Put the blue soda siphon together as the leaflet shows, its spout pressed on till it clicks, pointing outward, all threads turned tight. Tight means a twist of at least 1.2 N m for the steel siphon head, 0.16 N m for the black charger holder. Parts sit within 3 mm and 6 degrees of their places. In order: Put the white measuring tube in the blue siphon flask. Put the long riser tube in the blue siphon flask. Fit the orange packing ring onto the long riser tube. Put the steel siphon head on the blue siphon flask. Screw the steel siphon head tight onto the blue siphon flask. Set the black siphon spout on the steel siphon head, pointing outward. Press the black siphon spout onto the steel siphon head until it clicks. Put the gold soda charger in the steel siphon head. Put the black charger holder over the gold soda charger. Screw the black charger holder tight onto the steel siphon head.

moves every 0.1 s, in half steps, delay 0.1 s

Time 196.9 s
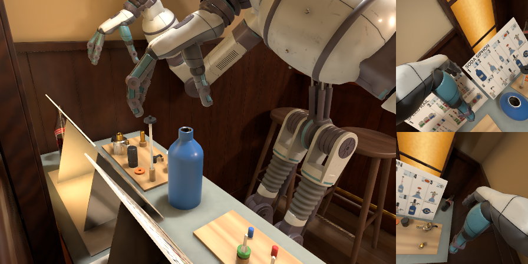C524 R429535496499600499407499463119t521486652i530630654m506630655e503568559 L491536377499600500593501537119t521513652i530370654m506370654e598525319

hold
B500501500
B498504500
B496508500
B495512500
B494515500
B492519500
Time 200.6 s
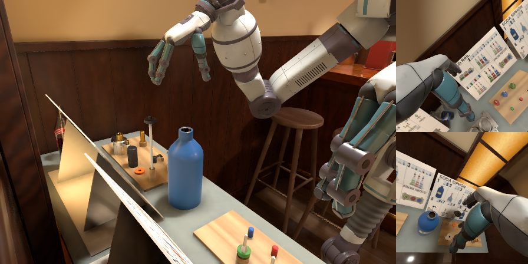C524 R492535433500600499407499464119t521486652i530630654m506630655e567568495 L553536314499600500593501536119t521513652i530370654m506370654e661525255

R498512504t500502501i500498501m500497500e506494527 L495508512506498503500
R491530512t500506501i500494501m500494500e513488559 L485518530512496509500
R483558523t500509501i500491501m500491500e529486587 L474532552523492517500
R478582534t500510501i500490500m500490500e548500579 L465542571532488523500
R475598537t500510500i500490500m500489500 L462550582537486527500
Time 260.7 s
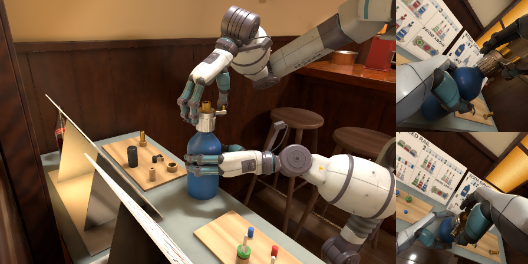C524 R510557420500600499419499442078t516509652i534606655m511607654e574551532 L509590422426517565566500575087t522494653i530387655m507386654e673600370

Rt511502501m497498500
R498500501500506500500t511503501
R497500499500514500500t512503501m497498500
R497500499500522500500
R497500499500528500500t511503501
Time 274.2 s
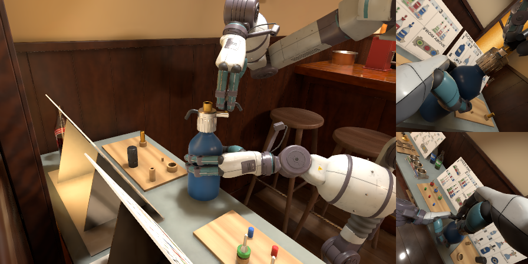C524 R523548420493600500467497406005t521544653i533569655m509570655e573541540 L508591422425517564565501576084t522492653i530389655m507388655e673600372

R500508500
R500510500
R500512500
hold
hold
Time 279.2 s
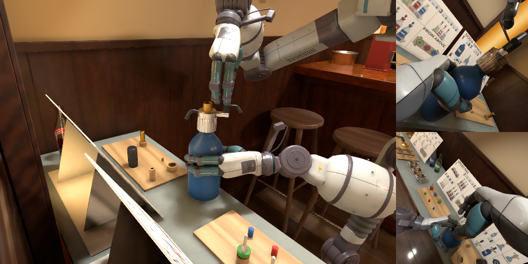C524 R520539416500600500466500406036t522527654i534584654m509584654e565542532 L509591422425517564565501576084t522493653i530389655m507388654e673600372

R437454566500508500500t500505499
R421492582500510500500
R417528589499510498500
R419556588500510500500e542500541
R421570582501510502500
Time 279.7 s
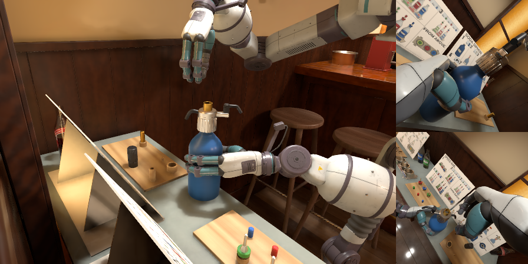C524 R503533434500600500459500409033t522531653i534584654m509584654e567533541 L509591422425517564565501576084t522492653i530389655m506388654e673600372

R425580578500510500500
R426582577501510502500
R426586577501510502500
R428586576501510502500
R428588576501510502500
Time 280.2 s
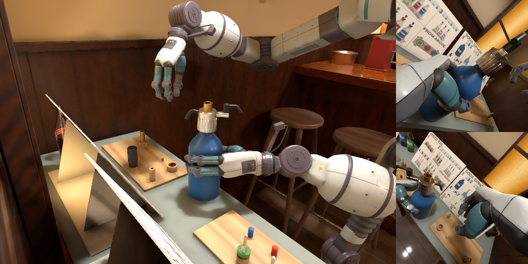C524 R481556458500600499450499413033t522531653i534584654m509584654e576535547 L509591422425517564565501576084t522492653i530389655m506388654e673600372

R427588574503510501500
R429588573503510501500
R429588573501510502500
R432586571501510502500
R437582566501510502500
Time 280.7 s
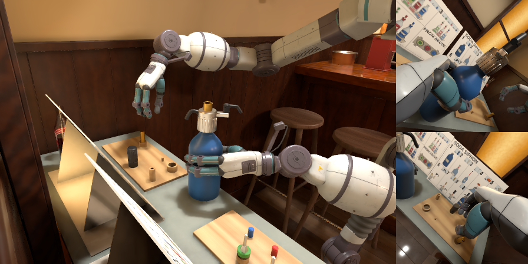C524 R461579479501600499442499418033t522531653i534584654m509584654e576539544 L509591422425517564565501576084t522492653i530389655m506388654e673600372

R449572552503508501500
R463560535
R479540519502502503500
R491524505
R499512498
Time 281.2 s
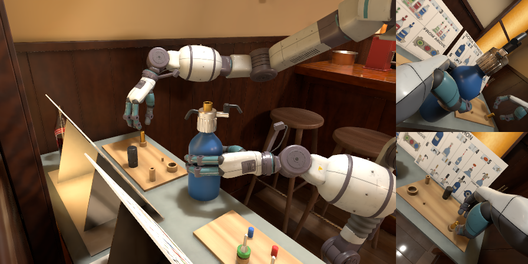C524 R451593490500600499439499421033t522531653i534584654m509584654e573544538 L509591422425517564565501576084t522493653i530389655m506388654e674600372

hold
R500502500
hold
R500502500
R500508500
R498514501502502499500
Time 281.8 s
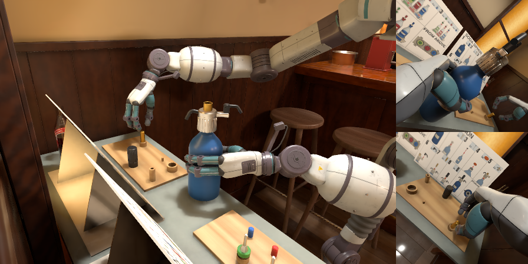C524 R451594490499600499438499421033t522531653i534584654m509584654e573544538 L509591422425517564565501576084t522492653i530389655m506388654e673600372

R498522501
R498526501
R500530500
R500530500
R499526498
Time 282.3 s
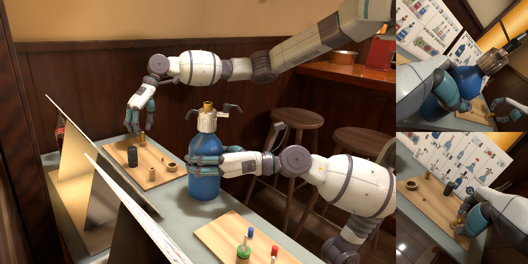C524 R451600490500600500438500422033t522531653i534584654m509584654e573546536 L509591422425517564565501576084t522492653i530389655m506388654e673600372

R499520498
R500514500
R498508501
R498504501
hold
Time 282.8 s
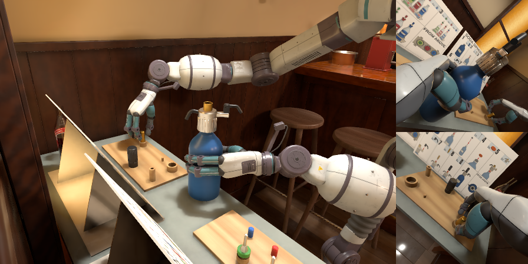C524 R451605490500600500438500422033t522531653i534584654m509584654e574548535 L509591422425517564565501576084t522492653i530389655m506388654e674600372

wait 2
Rt499503500i500497500m500497500
Rt499504500i500496500m500495500
Rt500504500i500496500
Rt500504500i500496500m500495500
Rt500504500i500496500m500495500
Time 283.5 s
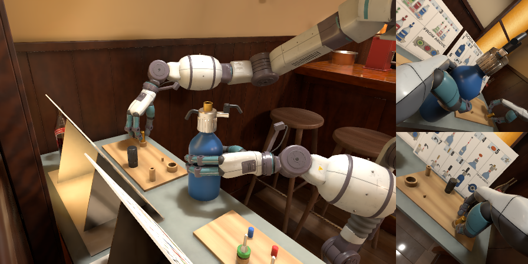C524 R451605490500600500438500422024t521535653i534580654m509580654e574548535 L509591422425517564565501576084t522492653i530389655m506388654e673600372

Rt500504500i500496500m500495500
Rt500504500i500496500m500495500
Rt500504500i500496500m500495500
Rt500504500i500496500m500495500
Rt500504500i500495500m500495500
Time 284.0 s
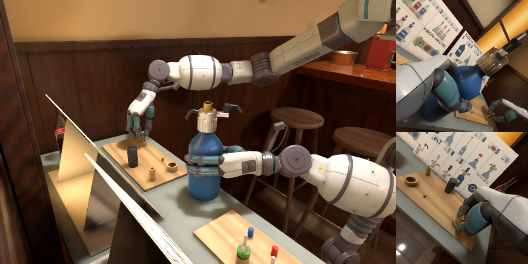C524 R451605490500600500438500422012t522541653i534574654m509572655e574548535 L509591422425517564565501576084t522492653i530389655m506388654e674600372

Rt500499500i500495500m500501500
Rt500501500i500499500m500499500
Rt500506498i500499499m500497498
Rt501511497i499499499m500494498
R500496500i499497499
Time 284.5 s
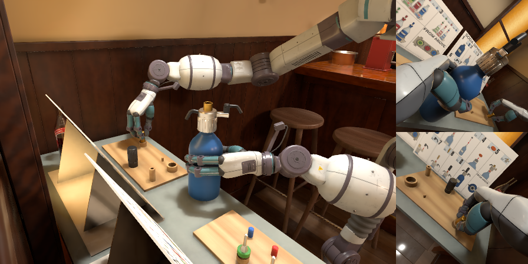C524 R451605490500600500438500422009t522541653i534571654m509571655e574548535 L509591422425517564565501576084t522492653i530389655m506388654e674600372

R500486500
R504466495500498500500
R513442483500496500500t500508498
R527424466500492500500 Lt502464496i500523500
R545420449500488500500
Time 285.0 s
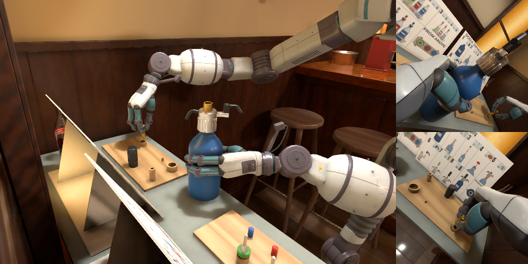C524 R453595487499600500439500420008t522542653i533571655m509570655e574545538 L509591422425517564565501576084t522493653i530389655m506388654e674600372

R557422435499486498500t500510497i499496498m499494497
R562424427499484498500t500511497i499495498
R564424426499484498500t500512497
R565426424499484498500
R565424424499484498500
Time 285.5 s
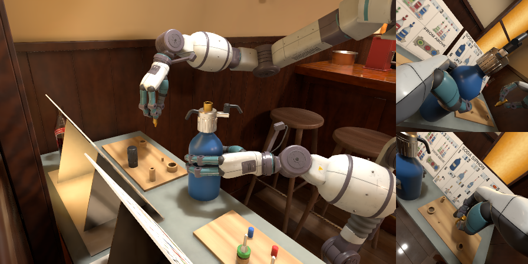C524 R469574469498600501451500413008t522543653i533571654m509570655e577540544 L509591422425517564565501576084t522493653i531389655m507388654e674600372

R565424424499484498500m500494497
R565424424499484498500
R565426424499484498500
R565424424499484498500
R565424424499484498500
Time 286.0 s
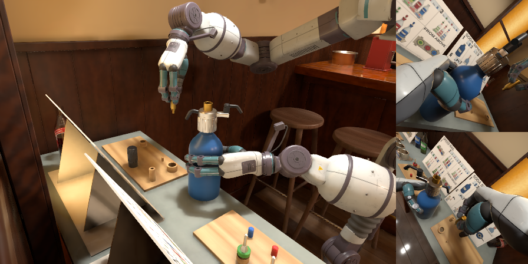C524 R487553448498600501464500407008t522543653i533571654m509570655e574537544 L509591422425517564565501576084t522493653i531389655m507388654e674600372

R566424423499482498500
R566426423499482498500
R561434426499484498500
R559450429499486498500
R548476443499488498500
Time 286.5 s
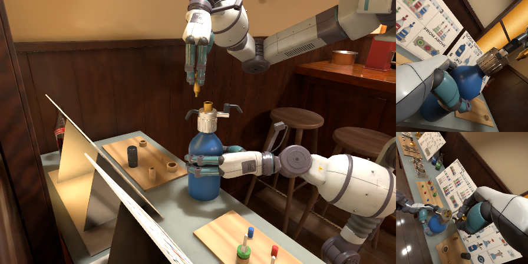C524 R505533428497600501479500402008t522543653i533571654m509570655e564535536 L509591422425517564565501576084t522493653i531389655m507388654e674600372

R531502461499492498500
R515518482499496498500
R504516495
R500512500500498500500
hold
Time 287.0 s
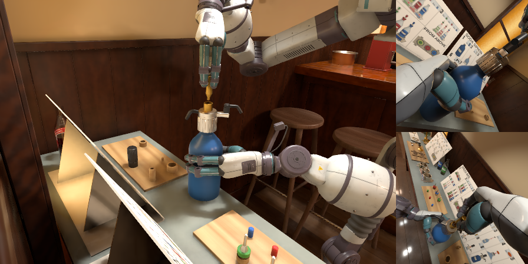C524 R511534421497600501484500401008t522543653i533571654m509570655e561537531 L509591422425517564565501576084t522493653i531389655m507388654e674600372

hold
hold
R498500501498500497500
R497502499498500492500
R497504499499500491500
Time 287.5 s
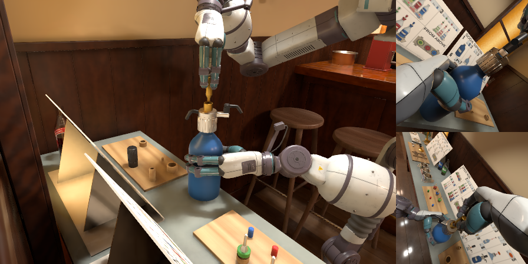C524 R511534421498600500484500401008t522543653i533571654m509570655e561537531 L509591422425517564565501576084t522493653i531389655m507388654e674600372

R497506499498500492500
R497512499499500494500
R500518500
R500518500
R498518501 Lt503464496i498523500
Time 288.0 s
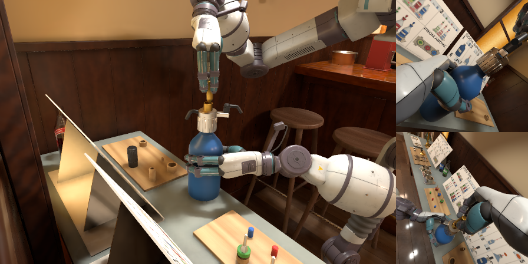C524 R511537420504600499485500401008t522543653i533571654m509570655e561538530 L509591422425517564565501576084t522493653i531389655m507388654e674600372

R498514501
R500512500
hold
hold
hold
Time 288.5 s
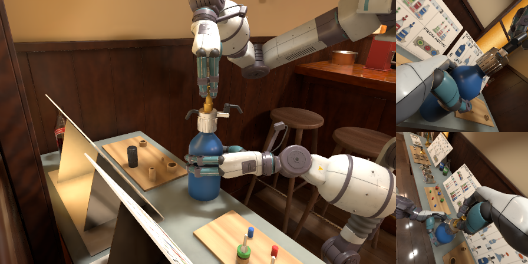C524 R511540421504600499484500401008t522543653i533571654m509570654e562539531 L509591422425517564565501576084t522493653i530389655m507388654e674600372

Rt500506498i500498499m500497499
Rt501500500i500499500m500499500
Rt500499500i500501500m500501500
hold
Rt499500500i500501500m500502500
Rt500499500i500501500
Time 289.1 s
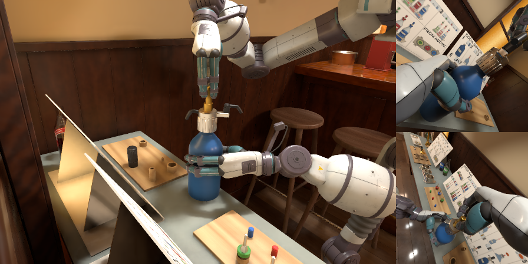C524 R511540420504600499485500401011t522541654i534573654m509572655e562539531 L509591422425517564565501576084t522493653i530389655m507388654e674600372

Rt500495500i500505500m500506500
Rt500491499i500510499m500511499
Rt500490500i500512500m500512500
Rt500490500i500512500m500511500
Rt500490500i500510500m500510500
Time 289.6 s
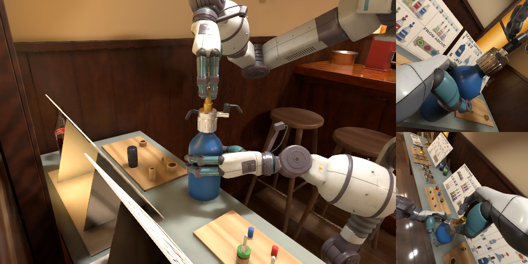C524 R511540420504600499484500401032t522532653i534584654m509584654e562539531 L509591422425517564565501576084t522493653i530389655m507388654e674600372

Rt500494500i500506500
hold
hold
R498492501
R498478501
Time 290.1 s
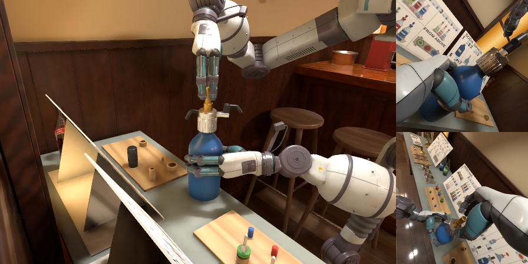C524 R511540420504600499484500401047t521524653i534591654m509592654e562539531 L509591422425517564565501576084t522493653i530389655m507388654e674600372

R487462505
R467452514
R441466527
R417504541501498502500
R402540550
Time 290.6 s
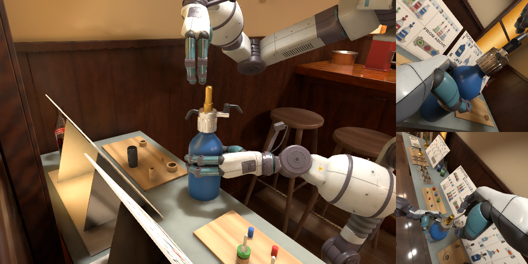C524 R502531425504600499485500401047t521524653i534591654m509592654e558535529 L509591422425517564565501576084t522493653i530389655m507388654e673600372

R395560554499500503500
R394570552
R395574551
R397576550
R399580549502500503500
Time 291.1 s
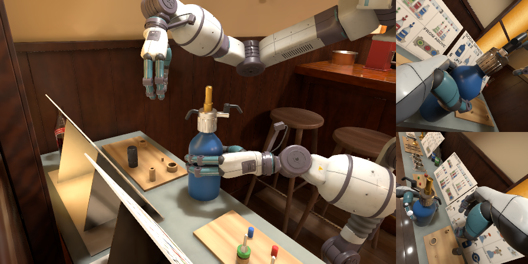C524 R473548439503600499485499401047t521524653i534591654m509592654e556536526 L509591422425517564565501576084t522493653i530389655m507388654e673600372

R405586548
R415596542
R435608531
R456616520501500506500
R473608513
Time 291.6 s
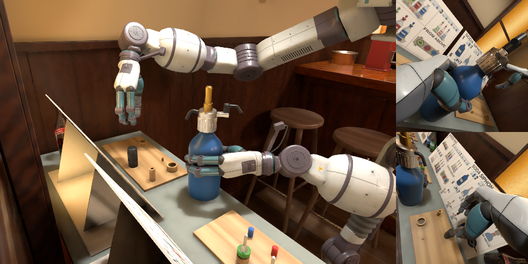C524 R451574449503600499486499401047t521524653i534591654m509592654e552538517 L509591422425517564565501576084t522493653i530389655m507388654e674600372

R490590506
R497564502
R499540498
R500518500
hold
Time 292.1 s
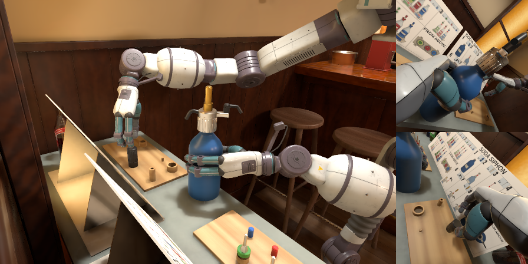C524 R449592451501600499486499401047t521524653i534591654m509592654e553544513 L509591422425517564565501576084t522493653i530389655m507388654e674600372

R500502500
hold
hold
hold
R500506500
R501512502
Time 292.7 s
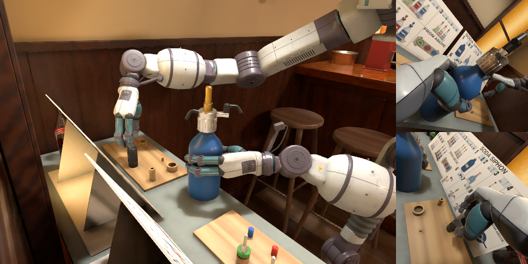C524 R449592451500600499486499401047t521524653i534591654m509592654e554544513 L509591422425517564565501576084t522493653i530389655m507388654e674600372

R501522502501500502500
R500528500
R500530500
R500528500
R500526500
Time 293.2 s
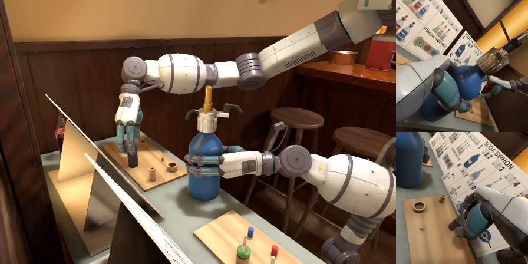C524 R449599451500600500486500401047t521524653i534591654m509592654e555546512 L509591422425517564565501576084t522493653i530389655m507388654e674600372

R500522500
R500514500
R500510500
hold
hold
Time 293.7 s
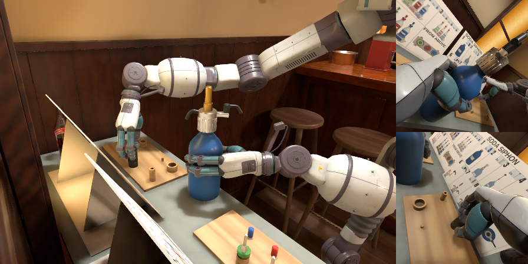C524 R449603451500600500486500401047t521524653i534591654m509592654e555548511 L509591422425517564565501576084t522493653i530389655m507388654e674600372

hold
Rt500505500i500497500m500497500
Rt500506500i500496500m500496500
Rt500506500m500496500
Rt500505500i500496500m500496500
Rt500504500i500496500m500496500
Rt500504500i500496500m500496500
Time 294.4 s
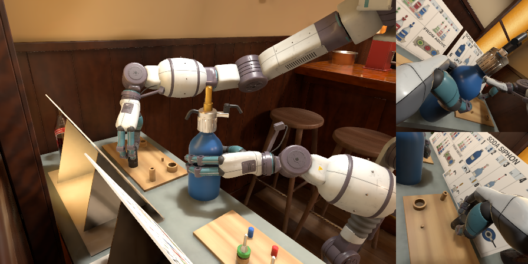C524 R449603451499600500486500401036t522531653i534587654m509587654e555548511 L509591422425517564565501576084t522493653i530389655m507388654e674600372

Rt500504500i500496500m500496500
Rt500504500i500496500m500496500
Rt500499500i500496500m500496500
Ri500496500m500501500
Rt500506499i499499500m500498500
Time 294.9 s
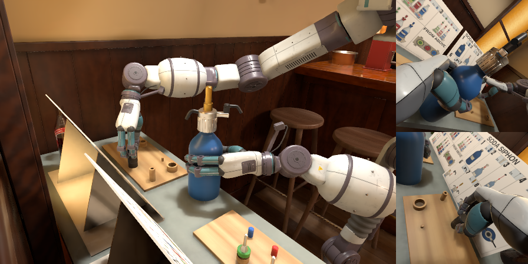C524 R449603451499600500486500401027t522534654i534581654m509583655e555548511 L509591422425517564565501576084t522493653i530389655m507388654e674600372

Rt501517496i499497499m500495498
Rt501520495i499495498m499492497
Rt501514496i499495498m499493497
R498496501t501515496i499493498m499492497
R500486500m500492497
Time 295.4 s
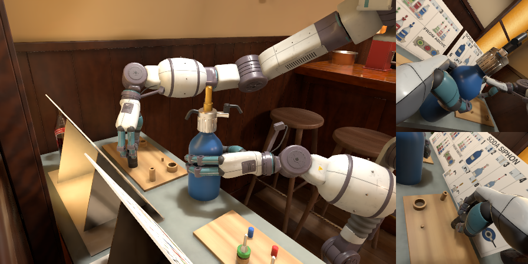C524 R449603451499600500486500401024t522537653i534581654m509582654e555548511 L509591422425517564565501576084t522493653i530389655m507388654e674600372

R503466498500492500500
R510442494500480500500
R521418488500466500500t501516495
R534404483500452500500t502518495i499492498m500491497
R541398479502442499500t502520493i499491497m500489496
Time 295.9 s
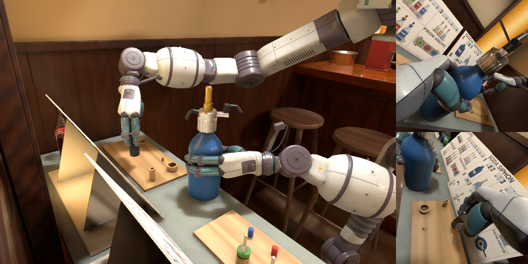C524 R453588449499600500505500400024t522537653i534581654m509582654e553544512 L509591422425517564565501576084t522493653i530389655m507388654e674600372

R544396477501438497500t502521493i499490497
R546394476501438497500
R546394476501438497500m499489496e462434494
R547392478501438497500e458406508
R546392480501438497500e459394512
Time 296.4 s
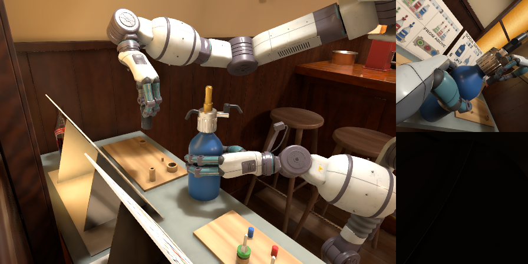C524 R466560443497600500558501419023t522538653i534580654m509582654e544532510 L509591422425517564565501576084t522493653i530389655m507388654e674600372

R547394478501438497500e460392507
R547396478501436497500e465390499
R543402478501442497500e472396495
R539416480501452497500e478402494
R537430481501456497500e482402497
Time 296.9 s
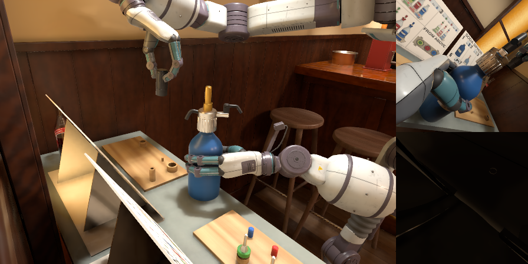C524 R479532437497600499593503463023t522538653i534580654m509582654e535503513 L509591422425517564565501576084t522493653i530389655m507388654e674600372

R540430482499456498500e487390498
R547434478499454498500e493384495
R556434473499452498500e497384490
R574448464502446499500e500398484
R587466459502442499500e501418481
